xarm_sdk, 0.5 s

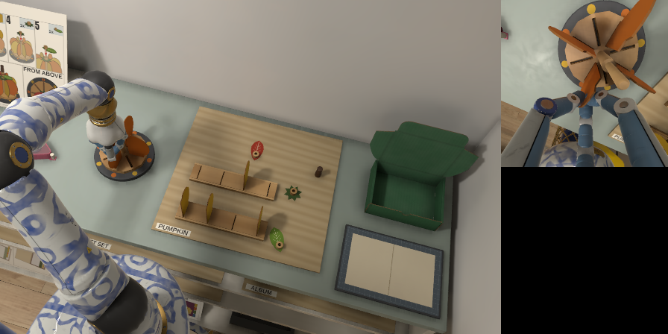R 448 203 104, 1 6 -100, -2 -100 -6, 0, tips 0 -7 147, 6 5 145, -5 5 146. Base. Camera -142 -243 1145, 53 8 -85, 25 -97 7
arm.set_servo_cartesian([447.6, 202.5, 103.6, -176.6, -0.4, -0.9])
arm.set_gripper_position(0)
arm.move_thumb(0.0, -6.8, 146.8)
arm.move_index(5.8, 5.5, 145.0)
arm.move_middle(-5.2, 5.4, 146.0)
base.move(0.0, 0.0, 0.0)

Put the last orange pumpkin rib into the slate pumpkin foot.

arm.set_servo_cartesian([447.6, 202.7, 102.4, -176.6, -0.3, -0.9])
arm.set_gripper_position(33)
arm.move_thumb(0.0, -11.0, 146.5)
arm.move_index(8.5, 7.3, 145.4)
arm.move_middle(-8.7, 7.5, 145.6)
base.move(-0.1, 0.1, 0.0)
